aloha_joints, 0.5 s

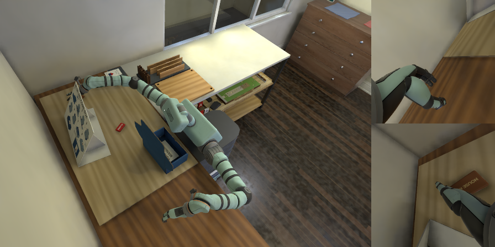R joints 84 98 -46 58 119 -53 130, 735 -623 894, 92 36 -15, 13 -64 -76, 25, tips 46 87 63, 23 121 81, 4 128 87. L joints 32 103 28 97 127 -81 25, 600 397 932, 20 -7 -98, -92 34 -21, 40, tips 13 -13 105, 18 -66 105, 4 -65 105. Torso joints 16. Base. Camera 791 614 2050, -42 -45 -79, -80 59 9
[0.564, 1.801, 0.493, 1.693, 2.217, -1.408, 0.442, 0.50, 0.013, -0.013, 0.105, 0.018, -0.066, 0.105, 0.004, -0.065, 0.105, 1.467, 1.716, -0.803, 1.004, 2.085, -0.927, 2.277, 0.31, 0.046, 0.087, 0.063, 0.023, 0.121, 0.081, 0.004, 0.128, 0.087, 0.016, 0.000, 0.000, 0.000]

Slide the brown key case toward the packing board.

[0.564, 1.802, 0.491, 1.693, 2.217, -1.405, 0.440, 0.50, 0.013, -0.013, 0.105, 0.018, -0.065, 0.105, 0.004, -0.066, 0.106, 1.343, 1.888, -0.835, 1.173, 2.140, -0.856, 2.316, 0.31, 0.047, 0.087, 0.063, 0.023, 0.120, 0.081, 0.004, 0.129, 0.086, 0.016, 0.000, 0.000, 0.000]
